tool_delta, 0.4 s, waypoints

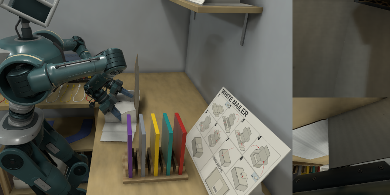R -117 628 1049, 64 77 -4, 8 -1 100, 3. L -79 620 1289, 87 47 -10, 11 1 99, 2. Base. Camera 664, 1 44 90, 100 -2 0

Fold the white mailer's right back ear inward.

R504502505503499502512 L502501502499493499498 B500500500
